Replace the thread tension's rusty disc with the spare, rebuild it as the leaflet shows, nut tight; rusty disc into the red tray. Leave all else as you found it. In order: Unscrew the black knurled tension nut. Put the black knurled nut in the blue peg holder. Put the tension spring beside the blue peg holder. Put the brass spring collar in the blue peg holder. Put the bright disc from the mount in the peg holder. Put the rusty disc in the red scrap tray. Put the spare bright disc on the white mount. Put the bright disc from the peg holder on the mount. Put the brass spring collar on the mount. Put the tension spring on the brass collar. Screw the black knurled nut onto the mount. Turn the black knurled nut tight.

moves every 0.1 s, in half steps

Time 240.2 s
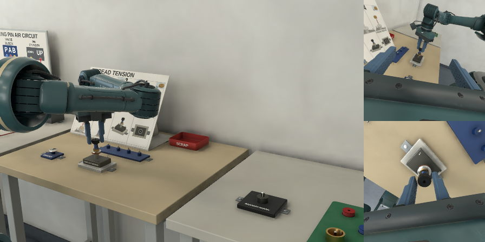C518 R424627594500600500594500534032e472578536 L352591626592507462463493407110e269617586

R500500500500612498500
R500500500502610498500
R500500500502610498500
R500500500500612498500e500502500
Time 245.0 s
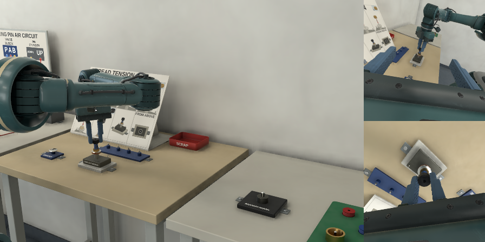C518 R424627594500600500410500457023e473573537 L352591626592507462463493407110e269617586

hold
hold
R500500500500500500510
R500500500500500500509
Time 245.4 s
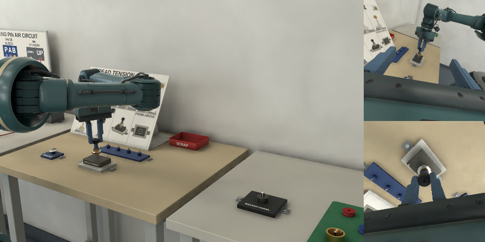C518 R424627594500600500412500452024e473573537 L352591626592507462463493407110e269617586

hold
hold
R500500500500508500500
R500500500500546500500
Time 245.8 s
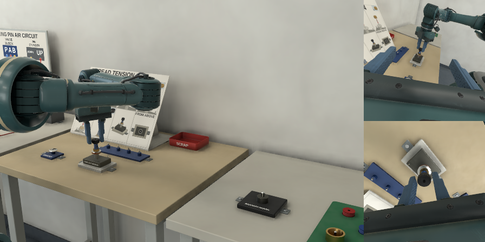C518 R424627594500600500411500454032e473573537 L352591626592507462463493407110e269617586

R500500500500586498500
R500500500500608498500
R500500500500612498500
R500500500500612498500
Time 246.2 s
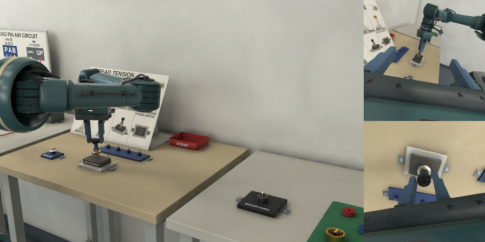C518 R424627594500600500401500513032e473574537 L352591626592507462463493407110e269617586

R500500500502610498500
R500500500502612498500
R500500498500614498500
R500500500500612498500e500502500
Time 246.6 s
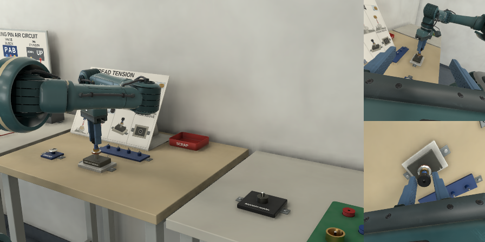C518 R424627594500600500450500587032e473576537 L352591626592507462463493407110e269617586

R500500500502612498500
R500500500502612498500
R500500500502612498500
R500500500500612498500
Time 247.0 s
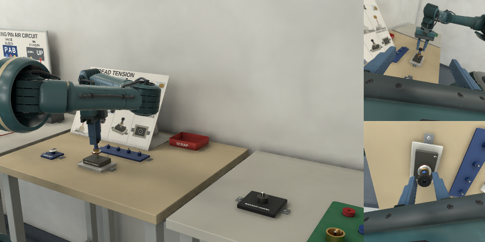C518 R424627594500600500519500598032e473577536 L352591626592507462463493407110e269617586

R500500500500612498500
R500500500502614498500
R500500500502612498500e500500500
R500500500500612498500
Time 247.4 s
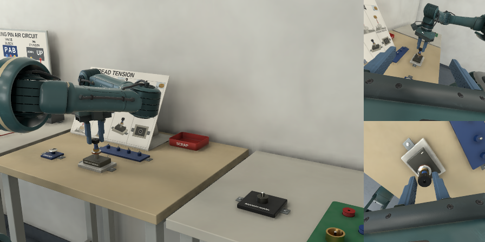C518 R424627594500600500590500544032e472578536 L352591626592507462463493407110e269617586

R500500500500614498500
R498502500500612498500
R498500500502610498500
R500500500502612498500
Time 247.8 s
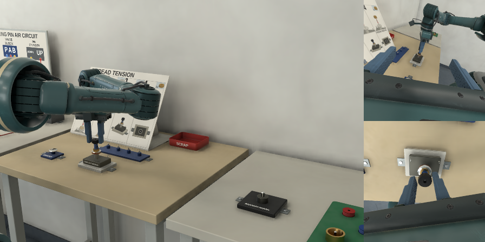C518 R424627594500600500593500464032e472579536 L352591626592507462463493407110e269617586

R500500500502612498500
R500500500500612498500
R500500500500612498500
R500500500500612498500
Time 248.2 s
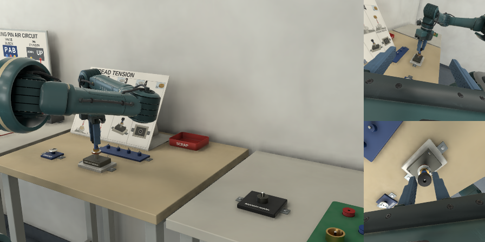C518 R424627594500600500538500407032e472582536 L352591626592507462463493407110e269617586

R500500500500612498500
R500500500500612498500e498506500
R500500500502606498500
R500500500502566498500
